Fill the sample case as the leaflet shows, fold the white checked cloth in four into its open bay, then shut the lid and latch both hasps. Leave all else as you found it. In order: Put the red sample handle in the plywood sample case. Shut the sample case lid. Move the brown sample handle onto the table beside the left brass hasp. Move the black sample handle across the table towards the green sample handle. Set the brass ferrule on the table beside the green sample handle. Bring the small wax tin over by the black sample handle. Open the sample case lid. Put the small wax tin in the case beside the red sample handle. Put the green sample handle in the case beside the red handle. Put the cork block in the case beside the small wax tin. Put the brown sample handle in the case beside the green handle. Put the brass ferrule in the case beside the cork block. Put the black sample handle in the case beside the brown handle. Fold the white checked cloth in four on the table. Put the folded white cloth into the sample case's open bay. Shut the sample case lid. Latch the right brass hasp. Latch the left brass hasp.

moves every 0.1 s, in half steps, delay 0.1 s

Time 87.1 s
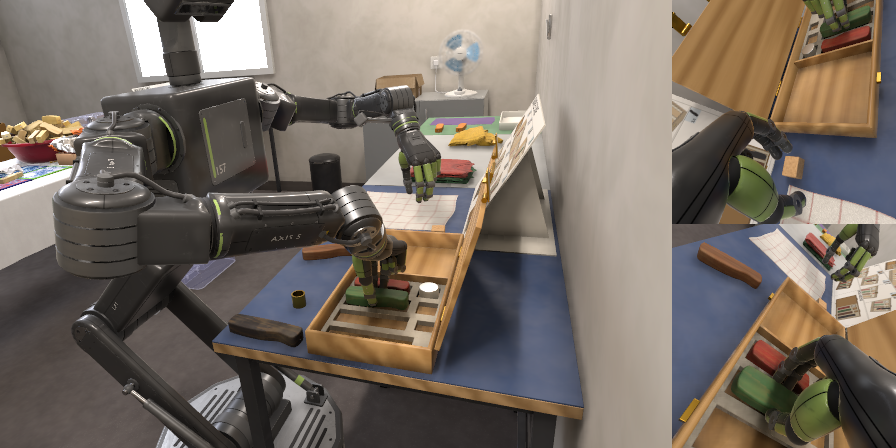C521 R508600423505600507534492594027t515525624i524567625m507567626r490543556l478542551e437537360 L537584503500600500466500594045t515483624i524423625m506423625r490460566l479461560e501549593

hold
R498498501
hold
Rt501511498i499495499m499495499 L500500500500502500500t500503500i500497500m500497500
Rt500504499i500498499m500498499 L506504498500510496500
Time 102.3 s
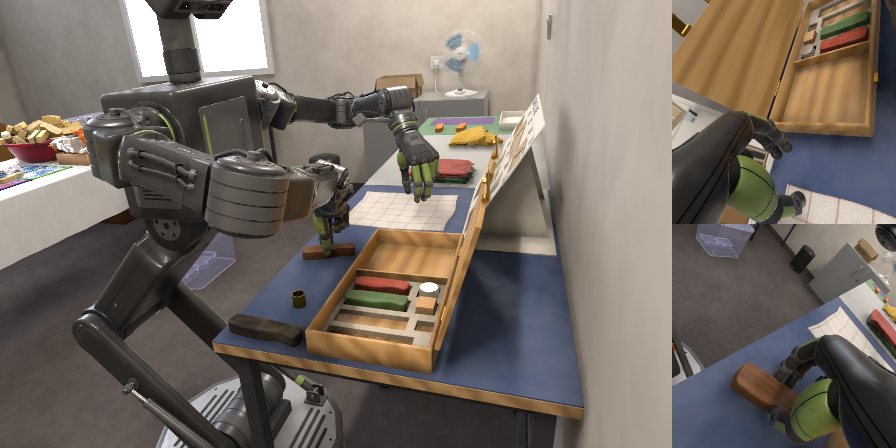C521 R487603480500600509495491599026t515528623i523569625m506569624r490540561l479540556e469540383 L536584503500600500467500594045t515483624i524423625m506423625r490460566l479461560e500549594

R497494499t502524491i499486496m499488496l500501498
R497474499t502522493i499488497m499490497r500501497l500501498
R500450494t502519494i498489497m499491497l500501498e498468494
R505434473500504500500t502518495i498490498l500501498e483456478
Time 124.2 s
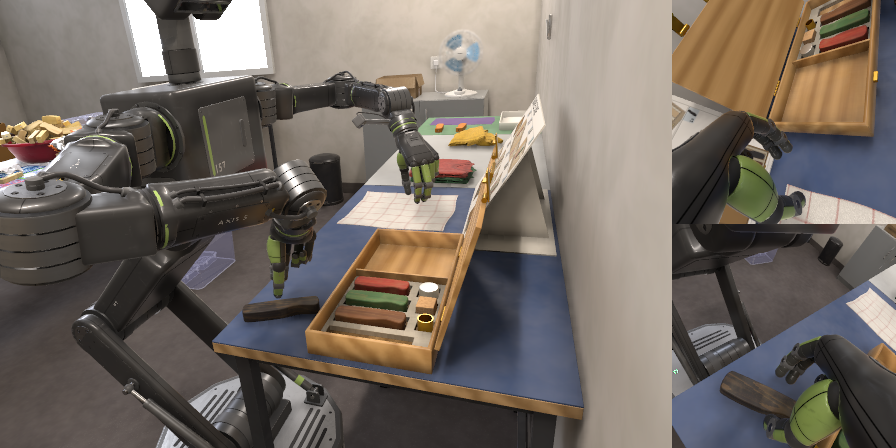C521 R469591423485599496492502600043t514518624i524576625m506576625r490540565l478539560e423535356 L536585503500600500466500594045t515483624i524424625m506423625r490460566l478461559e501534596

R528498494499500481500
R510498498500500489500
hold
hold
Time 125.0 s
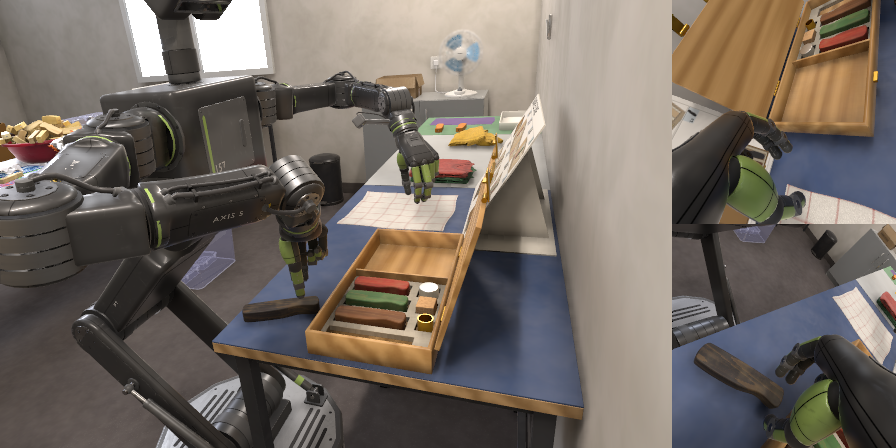C521 R477592422501600496492504600043t514518624i524576625m506576625r490540566l478539560e422536356 L536585503500600500466500594045t515483624i524424625m506423625r490460566l478461559e501534596

R484530527
R488536519500498500500e512510504
R493538509e510506503
R496534501e506512504
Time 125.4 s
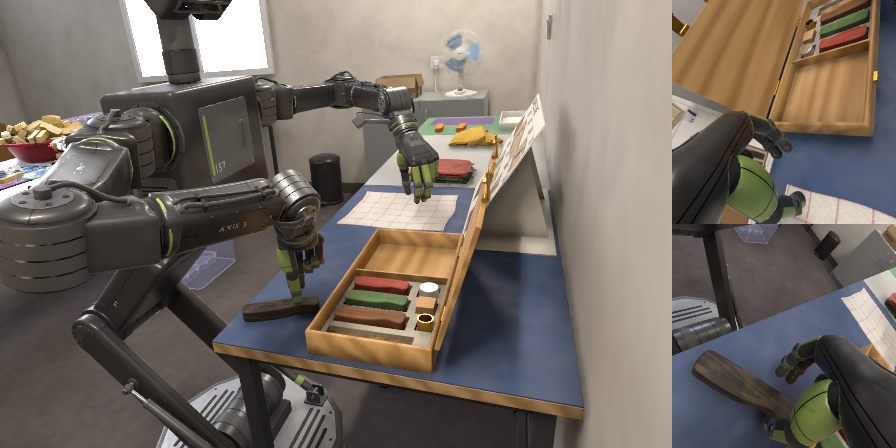C521 R474599427500600496490504599043t514518624i524576625m506576625r490540566l478539560e424538357 L536585503500600500466500594045t515483624i524424625m506423625r490460566l478461559e501534596

R497520499e501508502
R500506500500500500500e499500498
R498500501e503502501
Rt501505500i500494500m500495500
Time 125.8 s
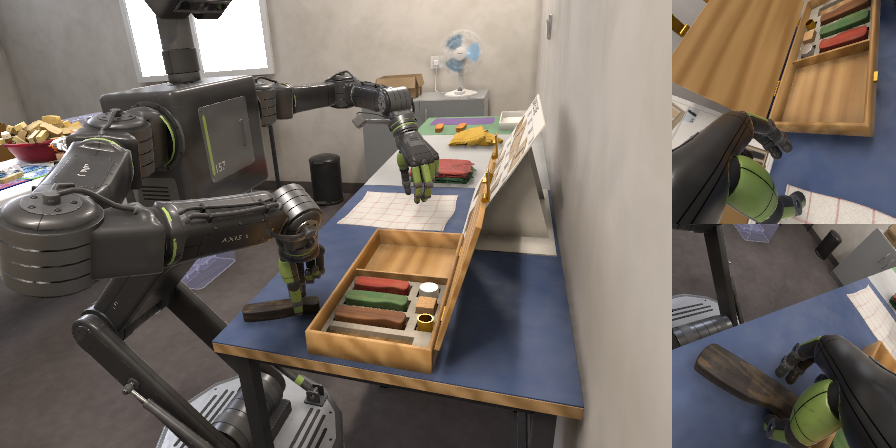C521 R474603427500600496490504599043t514518624i524576625m506576625r490540566l478539560e425539357 L536585503500600500466500594045t515483624i524424625m506423625r490460566l478461559e501534596

Rt501512500i500488500m500489500
Ri500488500m500489500
Rt500509500i500495500m500495500
Rt500497500i499500500m500496500
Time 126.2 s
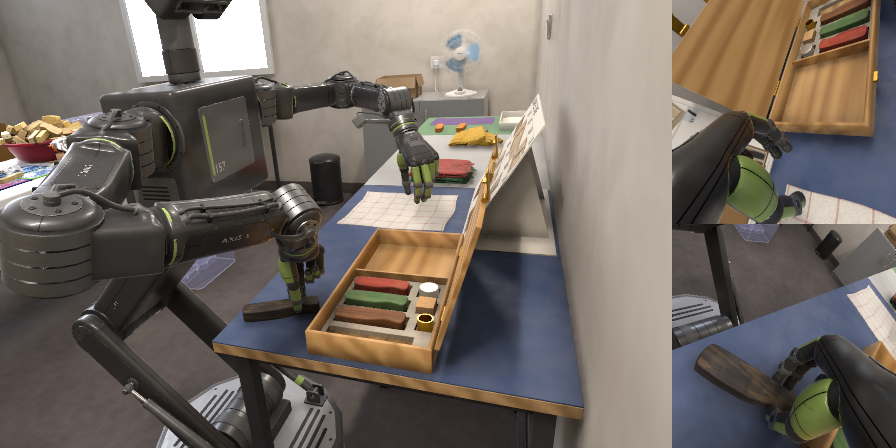C521 R474603427500600496490504599024t515527624i524566626m506566625r490540566l478539560e425539357 L536585503500600500466500594045t515483624i524424625m506423625r490460566l478461559e501534596

Rt501510497i499493498m500495498r500500499l501500499
Rt502523492i498487496m499489495r500500497l501500497
Rt503533487i498484494m499487493
Rt503531488m499487494r500500497l501500497
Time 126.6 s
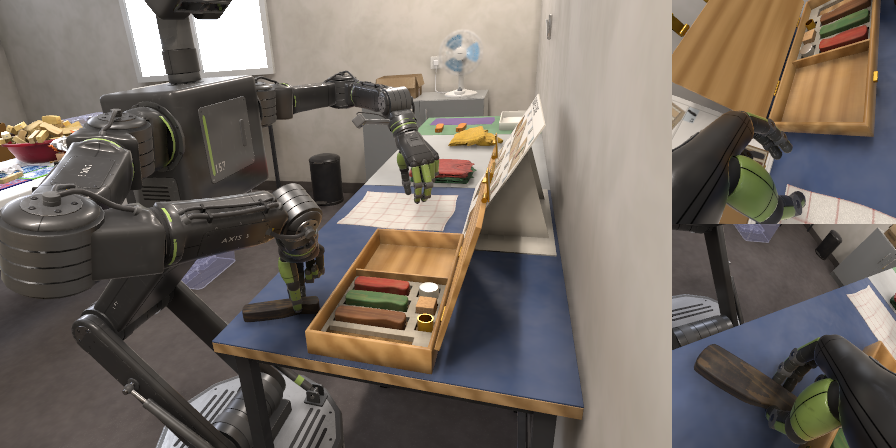C521 R474603427500600496490504599022t515528624i523565625m506564624r490540564l479539558e425539357 L536585503500600500466500594045t515483624i524424625m506423625r490460566l478461559e501534596

Rt503531488i498483495m499486495r500500497l501500497
hold
Rt503529489i498484495m500487495r500500497l500500498
Rt503526491i498486495m500488495r500501497l500500498
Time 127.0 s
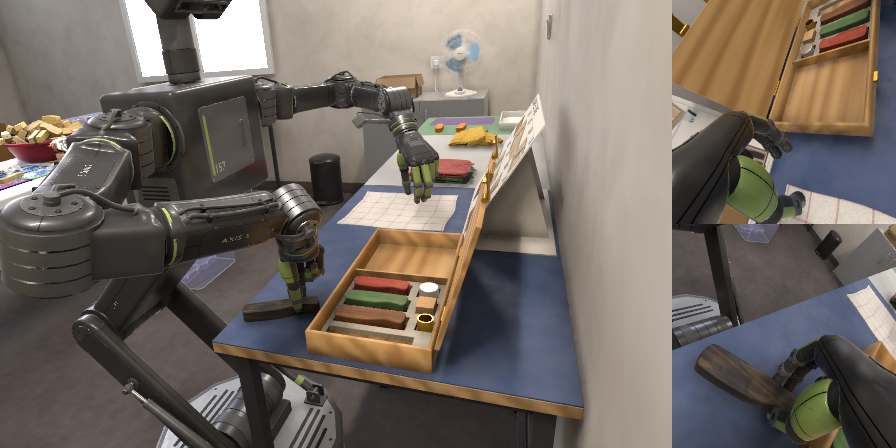C521 R474603427500600496490504599021t515528624i524564626m505564625r490540561l479539555e425539357 L536585503500600500466500594045t515483624i524424625m506423625r490460566l478461559e501534596

R500494500t502522493i498488496m500491496l500501498
R498478501t502520494i499489497r500501498l500501498
R499458498t502518495i499490497m500492497
R509440490500504500500t502518495i499491497m500493497r500501499l500501499
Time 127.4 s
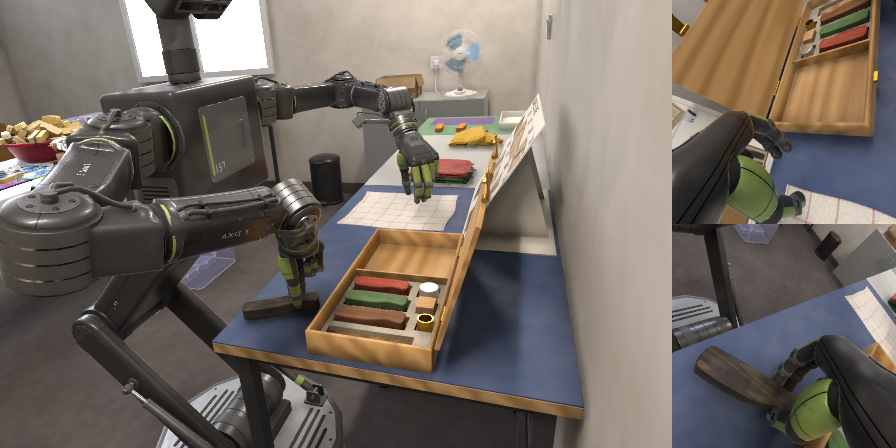C521 R474600427500600496490504599022t515527624i524564626m506564625r490541558l479540552e425539357 L536585503500600500466500594045t515483624i524424625m506423625r490460566l478461559e501534596

R524432478500510500500t502517495
R549450458500518500500t502518495r499501499l500501499
R569476440500526500500t502520494i499490497m500492497r499501499l500501499
R581492431500528500500t502523492i498488496m499491496e516492503
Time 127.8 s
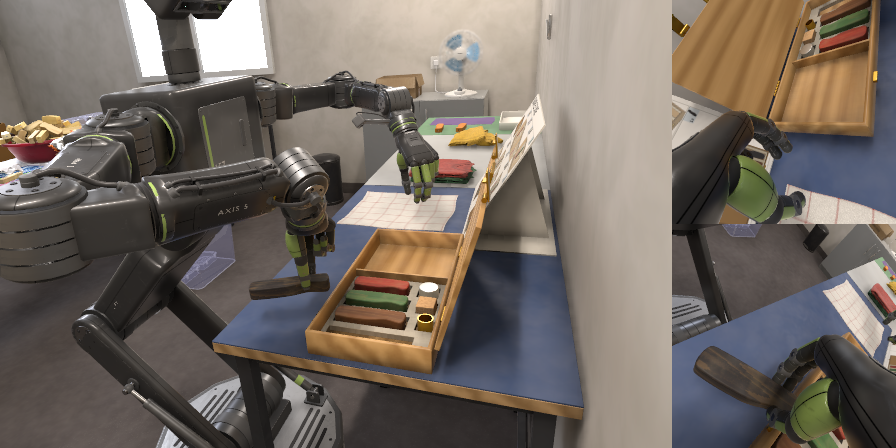C521 R482589420500600496500504600022t515527624i524564625m506564625r490542557l478541551e424535356 L536585503500600500466500594045t515483624i524424625m506423625r490460566l478461559e501534596

R582498429500528500500m499490496r500501499e523490504
R582498429500530500500
R579500432498530501500t503524492i499487496
R569506440497526499500
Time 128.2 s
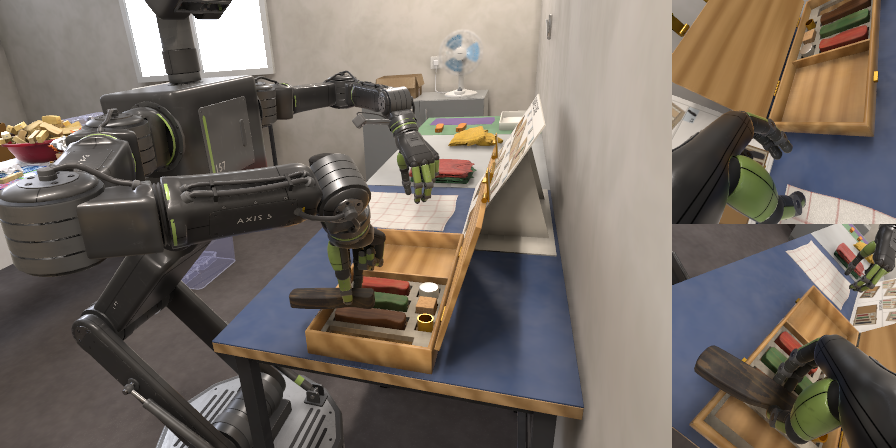C521 R500588405499600497522503597021t515528624i523565625m506564625r490543556l478542551e428534357 L536585503500600500466500594045t515483624i524424625m506423625r490460566l478461559e501534596

R557516451499520498500
R534528470499512498500t502523492i498488496
R513536489t502522493
R502524499
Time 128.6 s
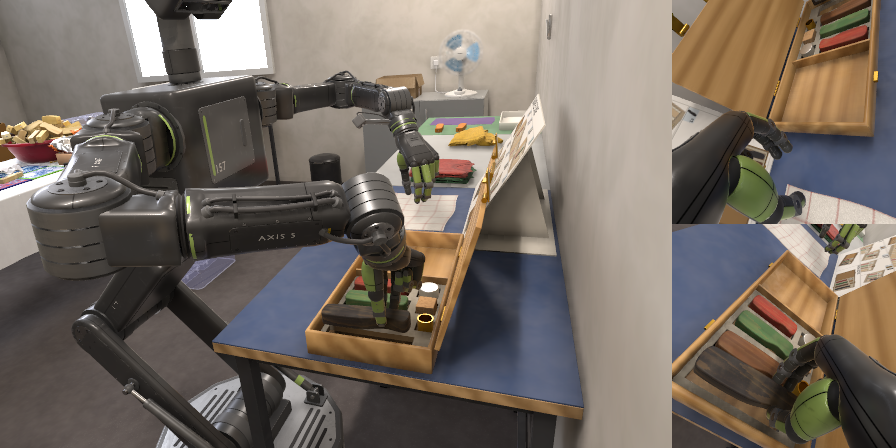C521 R510593396498600497534503594021t515528624i524564625m506564625r490543556l478542551e433536359 L536585503500600500466500594045t515483624i524424625m506423625r490460566l478461559e501534596

hold
hold
R496502501501502502500t502521493i499489496m500491496
R496506501501504504500
R496510501
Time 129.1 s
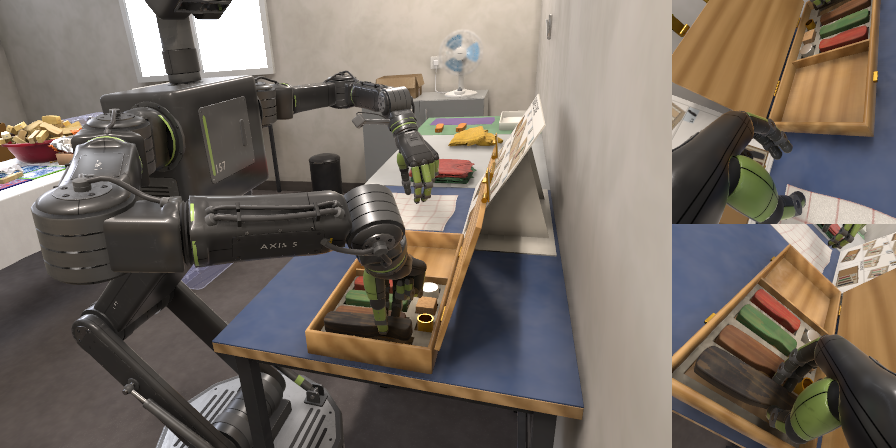C521 R510596396498600497534503594022t515528624i523564625m506564625r490543556l478542551e434537359 L536585503500600500466500594045t515483624i524424625m506423625r490460566l478461559e501534596

R496510501
R498510501t503523492i498488496
R498508501
R498508501501500502500
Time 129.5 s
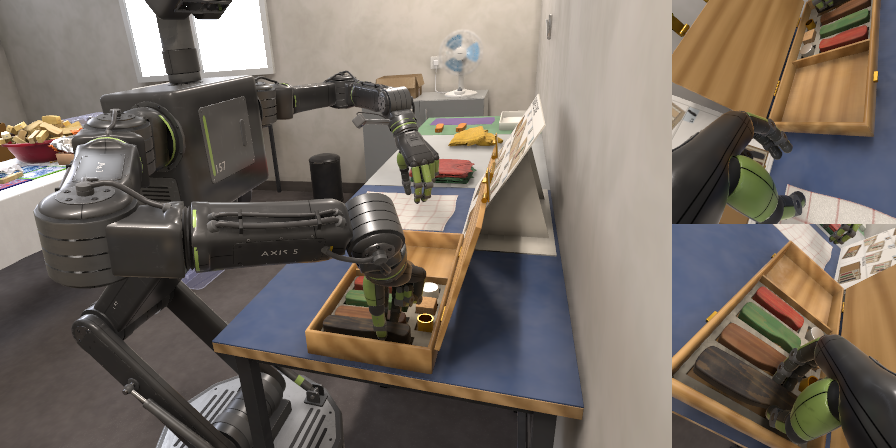C521 R510598396497600497536503593022t515528624i524564625m506564625r490543556l478542551e434539359 L536585503500600500466500594045t515483624i524424625m506423625r490460566l478461559e501534596

R498508501
hold
hold
hold
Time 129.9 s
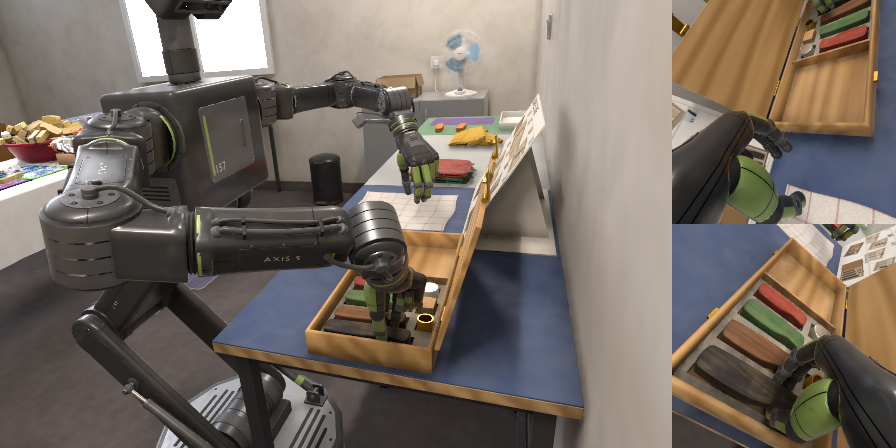C521 R510600396496600498536504593021t515528624i523565625m506564625r490543556l478542551e434539359 L536585503500600500466500594045t515483624i524424625m506423625r490460566l478461559e501534596

R498498501 L514496514500496500500
R496498501t502518495i499490497m500492497 L530496529500492500500
Rt501506498i500497499m500497499 L545498541500488500500
Rt500499500i500501500m500501500 L551496545500486500500
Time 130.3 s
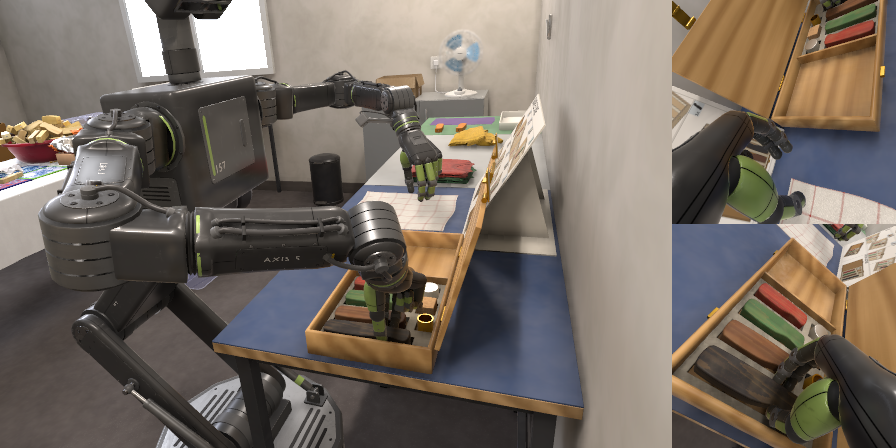C521 R510600396496600498535503593022t515528624i523565625m506564625r490543556l478542551e434539359 L539585506500600500464500593045t515483624i524424625m506423625r490460566l478461559e500534597

Rt500497500i500503500m500503500 L548496542500488500500
R497492499i500503500m500503500 L536496534500490500500
R496476500500502500500e499484498 L520498518
R496458500499506498500t500499500m500502500r500499502l500499502
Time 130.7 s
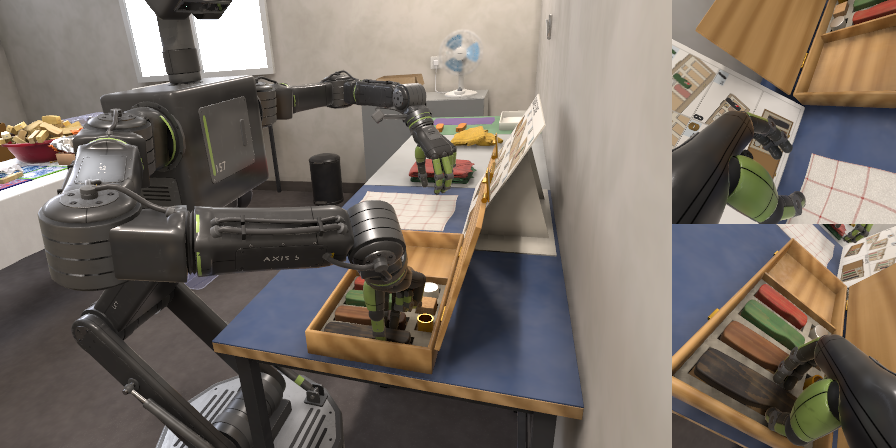C521 R510600396496600498535504593027t515525624i524567625m507567625r490543556l478542551e434539359 L550584514500600500456500590045t515483624i524424625m506423625r490460566l478461559e498534599

R487452499499520498500i500501500r500499503l500499503
R477454496501536497500r500498507l501497504
R470460494501546497500i500501500l501499505
R468470495501550497500r500499503
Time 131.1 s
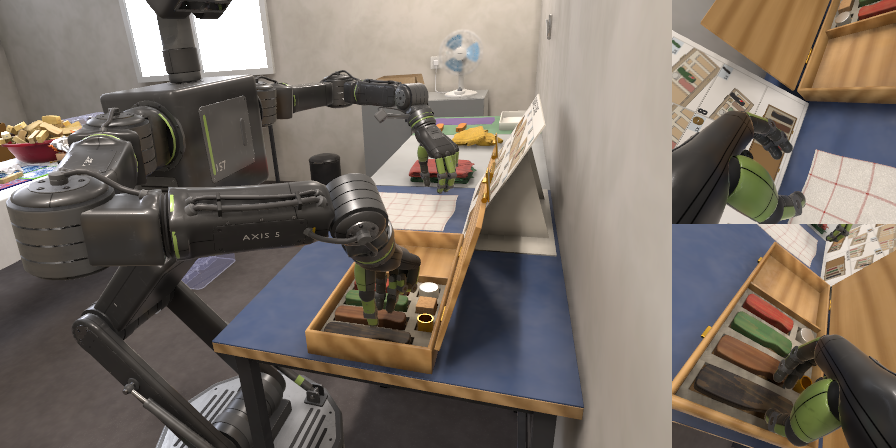C521 R507591396497600498549503587030t515524624i524569625m507569625r490541559l478540554e427535357 L551585515500600500455500589045t515483624i524424625m506423625r490460566l478461559e498534599

R469476497501552497500r500500502l500500503
R469478497501552497500r500500502
R469480497501550497500r500500502l500500502
R471482498501544497500r500500502
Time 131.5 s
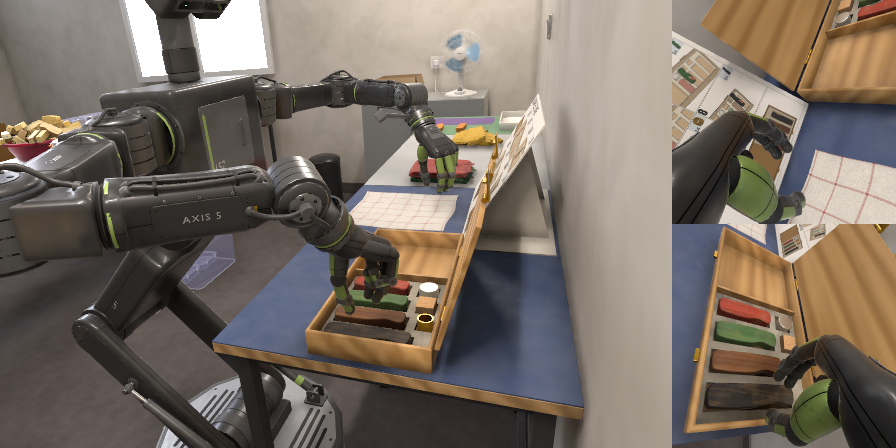C521 R501585395499600499578502563030t515524624i524569625m507569625r490540564l478539558e413532355 L550584515500600500455500589045t515483624i524424625m506423625r490460566l478461559e498534599

R478486498501536497500
R484488497501528497500r500500501
R491494499500516500500
hold
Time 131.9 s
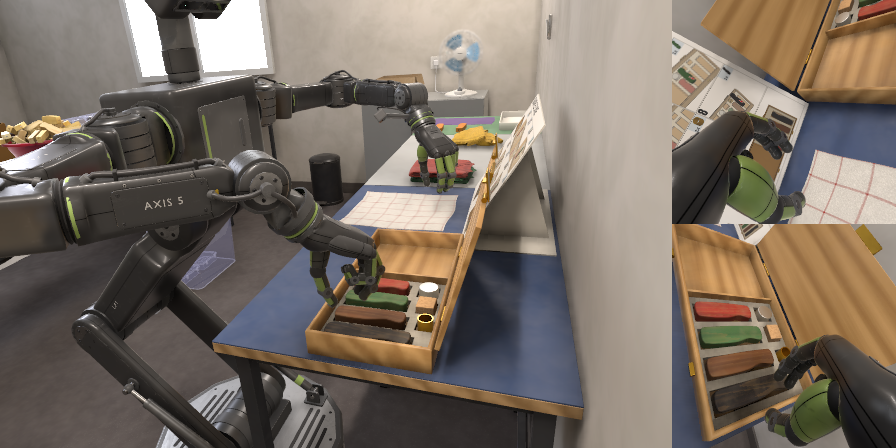C521 R496583394501600500592499539030t515524624i524569625m507569625r490540566l478539559e404531355 L550584515500600500455500589045t515483624i524424625m506423625r490460566l478461559e498534599

hold
R498498501
hold
hold
B498503502
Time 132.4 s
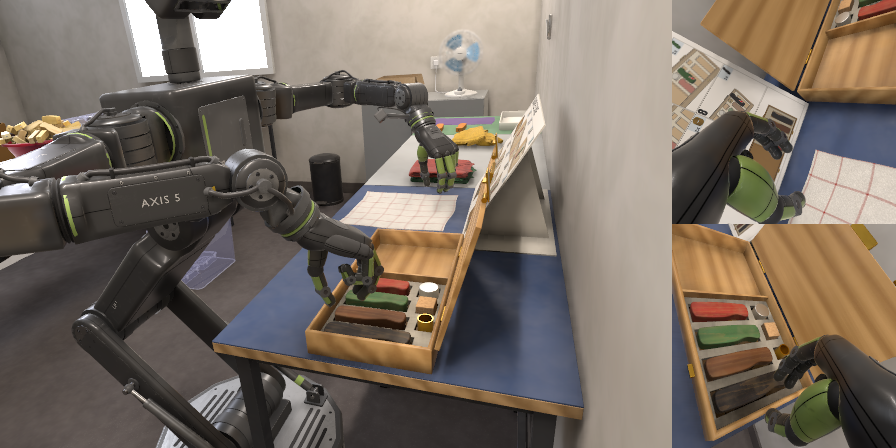C521 R496583394500600500593500536030t515524624i524569625m507569625r490540566l478539559e404531355 L551584515500600500455500589045t515483624i524424625m506423625r490460566l478461559e498534599

B491510508
B482520516
B473530525
B466538531
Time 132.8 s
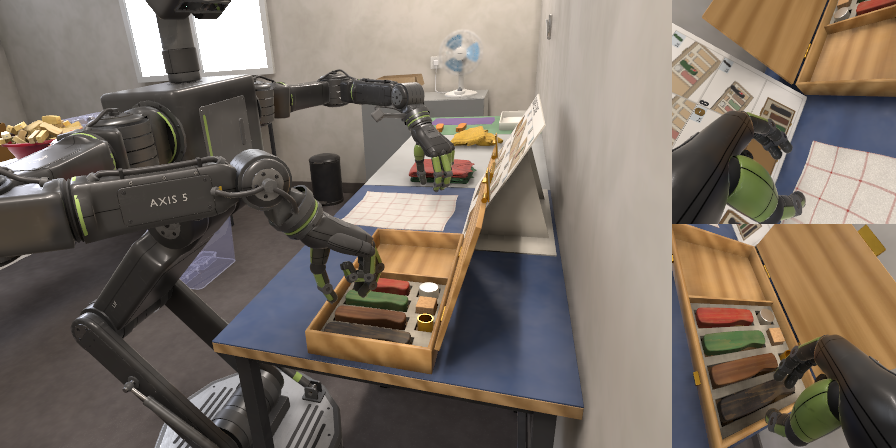C521 R496583399500600501592500539030t515524624i524569625m507569625r490540566l478539559e405531360 L548585522500600501453499588045t515483624i524424625m506423625r490460566l478461559e493534606

B461543535
L498498501500500500500 B459545537
B459544537
B462541534
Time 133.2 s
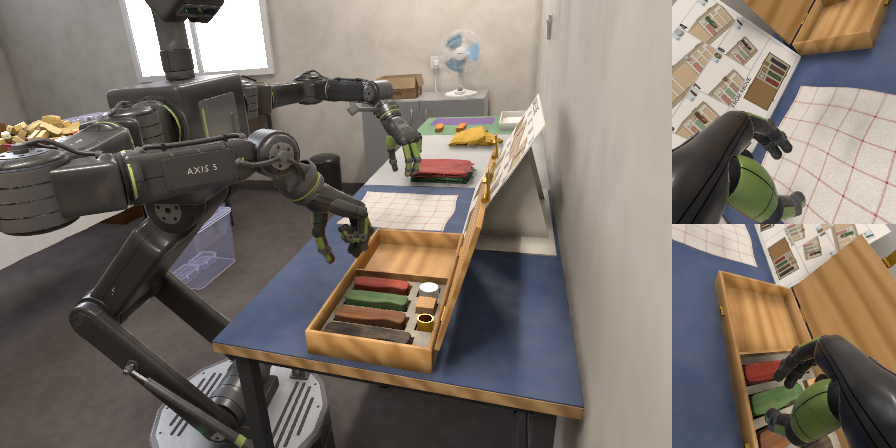C521 R495582431500600500588500548030t515524624i524569625m507569625r490540566l478539559e409531381 L534584559500600500444500583045t515483624i524424625m506423625r490460566l478461559e472534635

B467535529
B475527523
B484518515
hold
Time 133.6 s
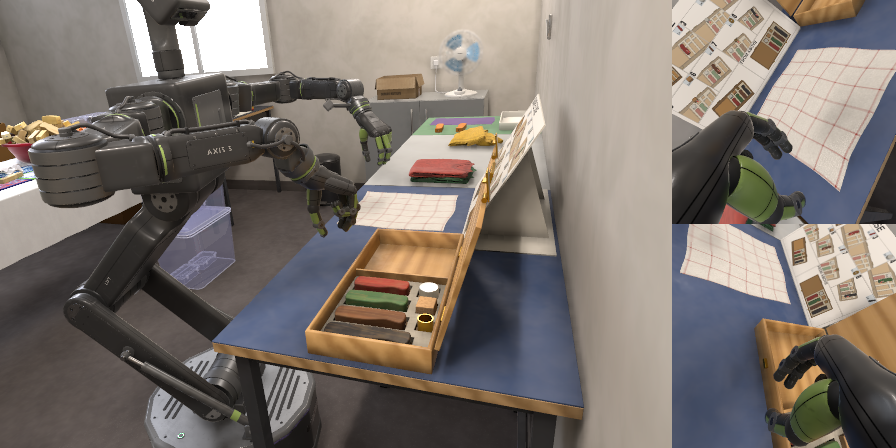C521 R491582458500600499583500556030t515524624i524569625m507569625r490540566l478539559e410531400 L519584588500600499437500578045t515483624i524424625m506423625r490460566l478461559e451534658

hold
hold
hold
hold
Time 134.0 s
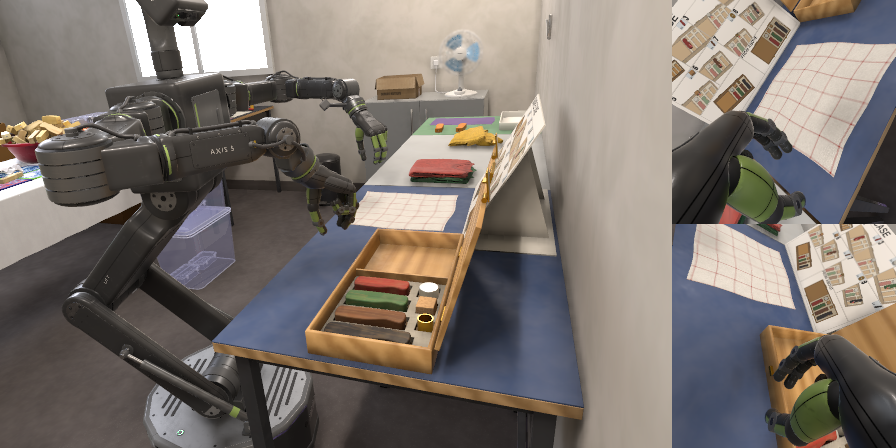C521 R492583460500600500583500556030t515524624i524569625m507569625r490540566l478539559e410531402 L518584590500600500436500577045t515483624i524424625m506423625r490460566l478461559e449534660

hold
hold
hold
hold
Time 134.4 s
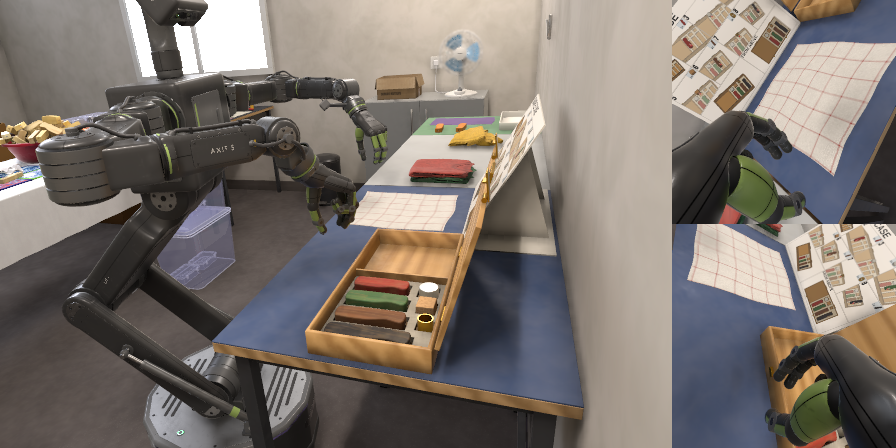C521 R491582460500600500583500556030t515524624i524569625m507569625r490540566l478539559e411531402 L518584591500600500436500577045t515483624i524424625m506423625r490460566l478461559e448534660

R514502526500510500500t500494500i500506500m500506500 L516504484500496500500t501497500m500501500
R529506555500520500500 L534512469498490500500t501492499i500503500m500503499r500500498l501500499
R545512579502528500500 L554522454498484500500t500497500i500501500m500501500r499500500l501500500
R554514590502534500500 L567526445498480500500t500494500i500504500m500503500r500500499l500500499
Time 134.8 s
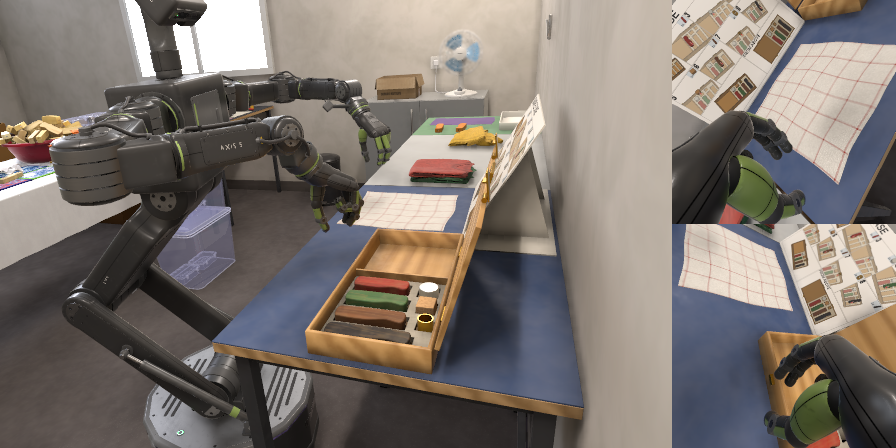C521 R494583466500600500586500550039t515520624i524574625m507574625r490540566l478539559e417531403 L521586587500600499434500575041t515480624i524424625m506424625r490460566l479461559e452534658

R558514599502538500500 L572528434498480500500t500504501i500499501m500500501r500500501l500500501
R558512601502540500500e626508570 L574530432498480498500
R558512601502538500500 L567536439498480498500i500498500
R558512601502538498500 L554540450498482498500e547516445
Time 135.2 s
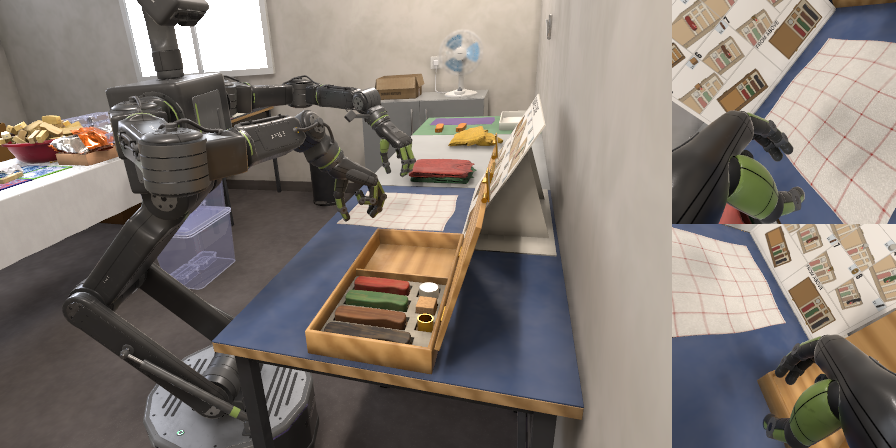C521 R507587486500600501597500525042t515518624i524575625m507575625r490540566l478539559e442534414 L537592574499600498424500565040t515480624i524425626m506425625r490460566l479461559e468538646

R558512603502540498500 L533544471
R556514602500538498500 L511540489
R548528588500534498500 L500526500
R537542570502528498500e546526589 L498506500
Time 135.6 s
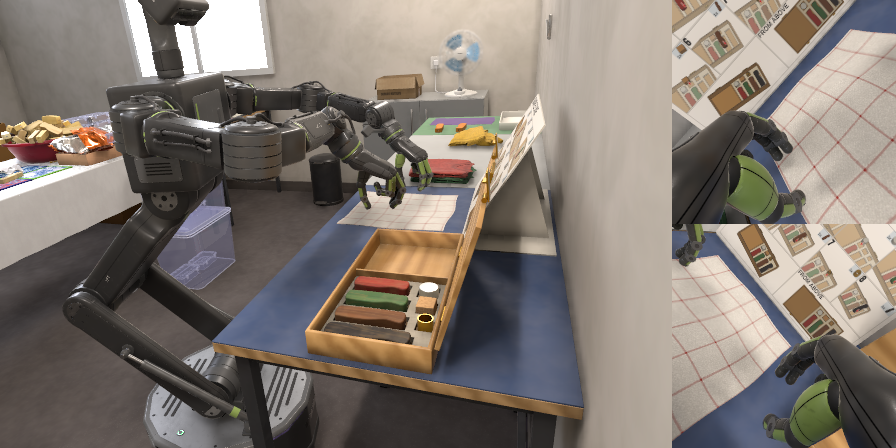C521 R520590508501600502600499497042t515518624i524575625m507575625r490540566l478539559e464537437 L545602567499600497419501558042t515482624i524424625m506425625r490460566l479461560e475542638

R521550540502516500500
R508548513500506500500
R500530500
R497510496
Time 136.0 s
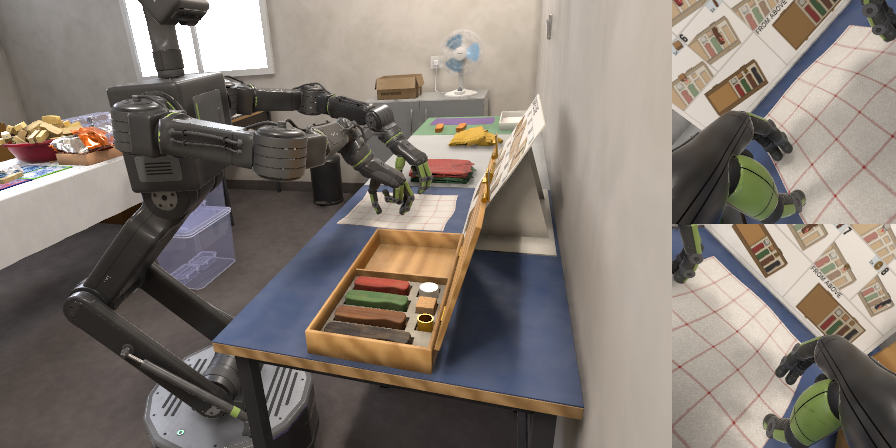C521 R526600518501600502599499484042t515518624i524575625m507575625r490540566l478539559e471543451 L545603567499600497419501558042t515482624i524424625m506425625r490460566l479461560e475543638

hold
R498498498
hold
hold
hold
